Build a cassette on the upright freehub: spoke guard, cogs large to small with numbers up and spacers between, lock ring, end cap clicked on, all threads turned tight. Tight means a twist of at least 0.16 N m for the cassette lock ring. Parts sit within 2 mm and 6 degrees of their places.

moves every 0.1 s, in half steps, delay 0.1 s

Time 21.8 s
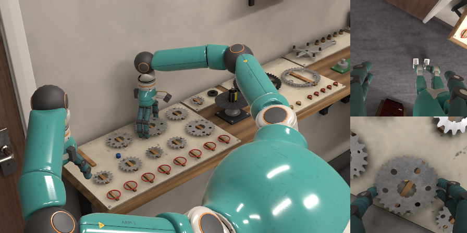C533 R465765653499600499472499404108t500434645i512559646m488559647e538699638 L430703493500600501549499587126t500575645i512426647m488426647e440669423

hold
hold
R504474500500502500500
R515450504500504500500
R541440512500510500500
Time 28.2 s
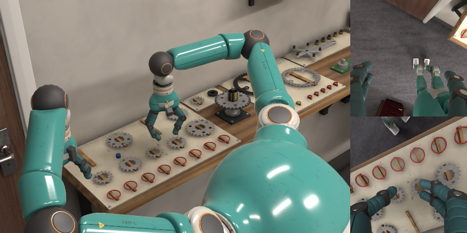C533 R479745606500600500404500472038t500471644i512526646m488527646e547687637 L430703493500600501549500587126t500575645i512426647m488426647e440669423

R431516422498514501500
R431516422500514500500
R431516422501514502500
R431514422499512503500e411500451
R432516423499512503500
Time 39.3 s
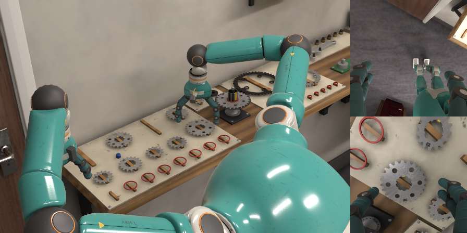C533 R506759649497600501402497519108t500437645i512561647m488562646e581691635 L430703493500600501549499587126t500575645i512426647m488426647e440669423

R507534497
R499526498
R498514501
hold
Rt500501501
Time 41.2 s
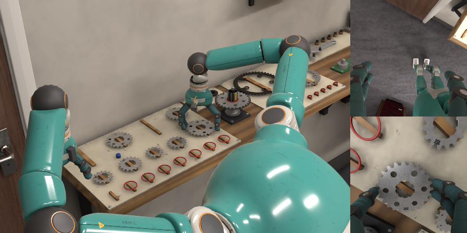C533 R507765648498600501402498520095t500437645i512549647m488549647e580692635 L430703493500600501549499587126t500575645i512426647m488426647e440669423

Rt500511501i500497500m500494500
Rt500514501i500494500m500493500
hold
R498500501i500492500m500492500
R498498501
R498496501i500491500
R500494500
hold
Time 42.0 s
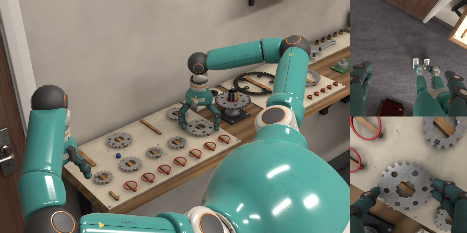C533 R507765649498600501402498519092t500440645i512549646m488549647e580692635 L430703493500600501549499587126t500575645i512426647m488426647e440669423

hold
hold
R500472500
R500444500
R500422500
R503412501
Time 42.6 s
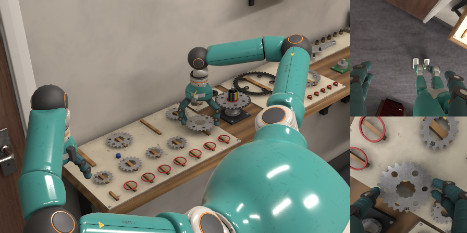C533 R507759649498600501402497519092t500440645i512549646m488549647e581691635 L430703493500600501549499587126t500575645i512426647m488426647e440669423

R510408507499492498500
R523414516499480498500
R546442534500460500500
R570470552500440500500
R581488562499428498500
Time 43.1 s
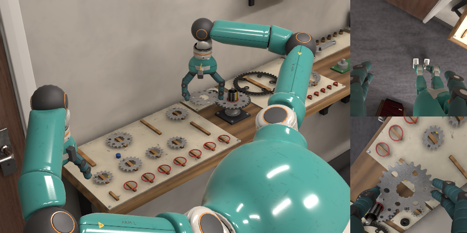C533 R513737653498600501400498503092t500440645i512549646m488549647e585689633 L429703493500600501549499587126t500575645i512426647m488426647e440669423

R582498564500426500500
R580508558500430500500
R570516552502436499500e529506487
R544528533502460499500
R515536513500484500500
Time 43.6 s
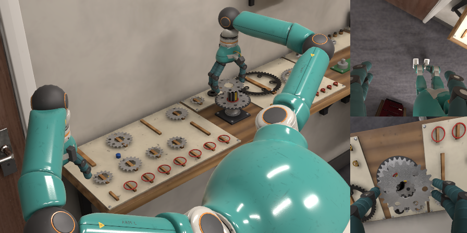C533 R534737668498600499418498442092t500440645i512549646m488549647e596689627 L430703493500600501549499587126t500575645i512426647m488426647e440669423

R503526503
hold
hold
hold
R497506499502500499500
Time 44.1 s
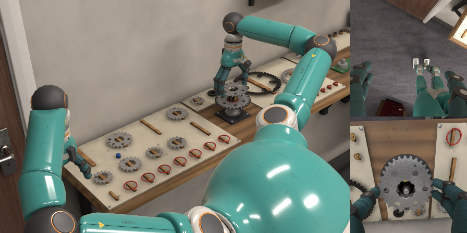C533 R536742670498600499423498437092t500440645i512549646m488549647e597689627 L430703493500600501549499587126t500575645i512426647m488426647e440669423

R497512499
R500516500
R500520500
R500528500
R500530500t500509501i500493500m500494500
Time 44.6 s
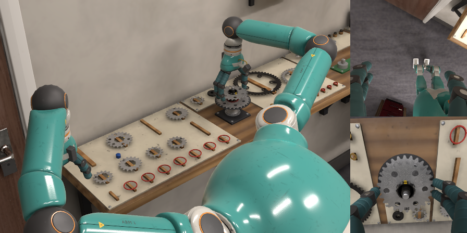C533 R536747670499600499423498437092t500440645i512549646m488549647e597689627 L430703493500600501549499587126t500575645i512426647m488426647e440669423

R500520500t500503500i500498500m500498500
Rt500499500i500501500m500501500
Rt500498500i500502500m500502500
Rt500497500i500503500m500503500
Rt500496500i500504500m500505500
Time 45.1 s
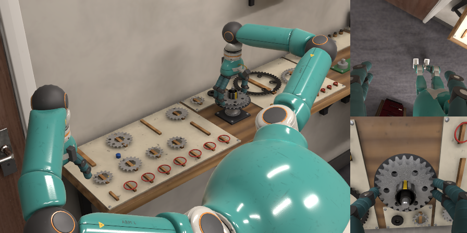C533 R536750670499600499423498437096t500438645i512551646m488551647e597689627 L430703493500600501549499587126t500575645i512426647m488426647e440669423

Rt500497500i500509500m500509500
Rt500500501m500508500
Rt500503501
hold
hold
Rt500501500
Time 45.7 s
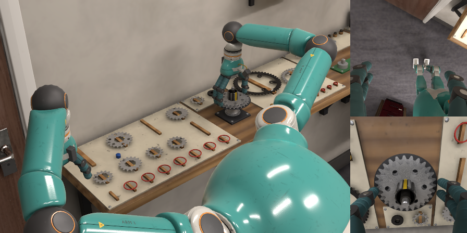C533 R536750670499600499423498437105t500438645i512560647m488560647e597689627 L430703493500600501549499587126t500575645i512426647m488426647e440669423

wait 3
R500474500
R499446498500502500500t500504500i500495500m500496500
R490432487t500512500i500488500m500488500
R476434471499506498500t500512500i500488500m500488500
R456460448499510498500t500509500i500488500m500488500
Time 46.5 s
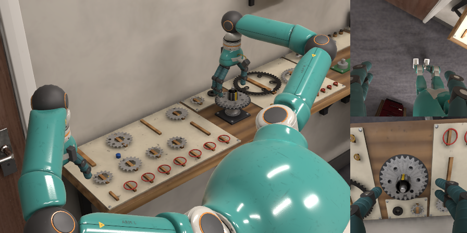C533 R535739668498600499422498438092t500445646i512553647m488553647e597689627 L430703493500600501549499587126t500575645i512426647m488426647e440669423

R438486427500514500500t500505500i500488500m500488500
R428502416500516500500t500504500i500488500m500488500
R428508416500516500500t500505500i500488500m500488500
R428514416497516499500t500508500i500495500m500490500
R428516416497516499500t500509500i500495500m500495500
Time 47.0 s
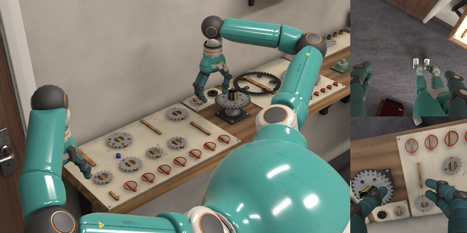C533 R517736648499600500414499449066t500454645i512536647m488537647e591688630 L430703493500600501549499587126t500575645i512426647m488426647e440669423

R429518418498516501500t500510500i500496500m500496500
R431520417498516501500t500502500i500497500
R431520417498516501500t500510498i500490498m500490498e430502519
R429520418500516500500t500505500i500499500m500499500e422498516
R429518418500516500500t500510499i500494499m500494499
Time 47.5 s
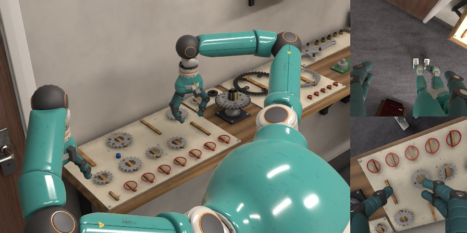C533 R498741625499600500407499463047t500465645i512529646m488528646e574689636 L430703493500600501549499587126t500575645i512426647m488426647e440669423

R429520418498516501500t500501501i500503501m500504501
R429520418499516503500
R431520417500516500500
R431520417500516500500
R429520418498516501500t500499500e398504479
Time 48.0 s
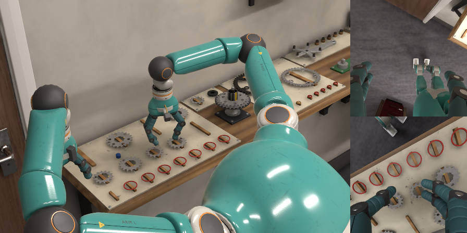C533 R478747603500600500403500477046t500468646i512531647m488531647e547691638 L430703493500600501549500587126t500575645i512426647m488426647e440669423

R429520418498516501500e401500471
R431520417501516502500
R431520417501516502500
R435522422498516501500
R453530447498510501500
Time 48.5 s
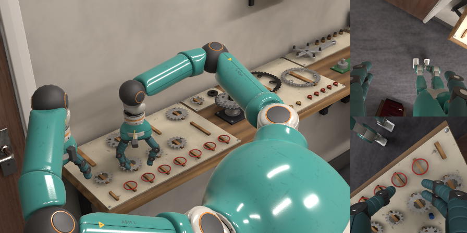C533 R459752580499600500400499492047t500468646i512531647m488531647e519692629 L430703493500600501549499587126t500575645i512426647m488426647e440669423

R476536471501506502500
R491524489
R498508496498500501500
hold
hold
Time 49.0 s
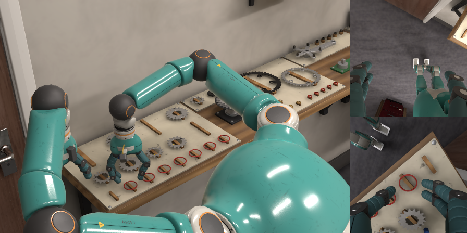C533 R454758574499600500400499496047t500468646i512531647m488531647e510696624 L430703493500600501549499587126t500575645i512426647m488426647e440669423

R500518500
R500536500e498508501
R500536500e498510501
R498524501
R500512500
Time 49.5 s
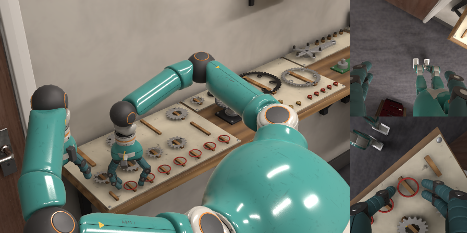C533 R454764574499600500400499496047t500468646i512531647m488531647e509698624 L430703493500600501549499587126t500575645i512426647m488426647e440669423

hold
R500502500t500504500i500496500m500496500
Rt500505500i500495500m500495500
hold
Rt500505500i500495500m500495500
Rt500505500i500495500m500495500
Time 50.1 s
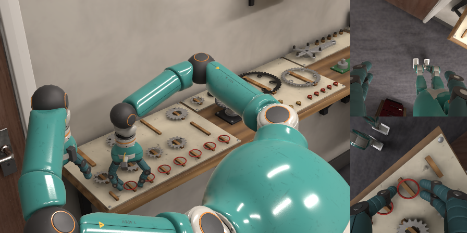C533 R454765574499600500400499496040t500471645i512527647m488527647e509698624 L430703493500600501549499587126t500575645i512426647m488426647e440669423

Rt500505500i500495500m500495500
Rt500501500i500501500m500495500
Ri500499500m500499500
Rt500505499i500496499m500498499
Rt500509497i500493498m500496498
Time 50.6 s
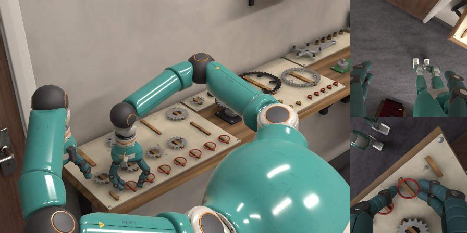C533 R454765574499600500400499496036t500472646i512525647m488523647e509698624 L430703493500600501549499587126t500575645i512426647m488426647e440669423

Rm500495498
R498498501t500509498
R500494500
Rt500506499i500495499m500496499
R500498500t500505499i500496499m500497500
